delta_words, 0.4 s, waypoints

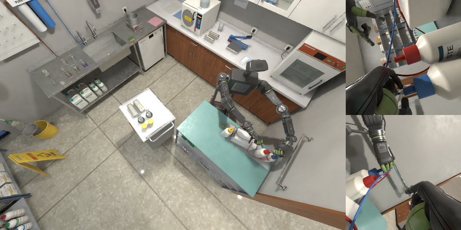R 808 1269 248, 8 72 -69, 68 -54 -49, 71, tips 15 -12 123, 16 105 124, 6 43 74, -10 40 66, -21 39 60. L 1020 1309 132, -11 35 -93, 99 11 -8, 10, tips 18 -29 106, 17 -66 108, 7 -43 74, -10 -40 66, -21 -39 60. Base. Camera 1513, 0 91 40, 100 -1 0

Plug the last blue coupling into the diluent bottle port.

R right 0 close 1t500500500i500500500m500500500r500500500l500500500 L right 0 tipaway 0 close 7t500495500i501506500m500499500r500500500l500500500 B500500500
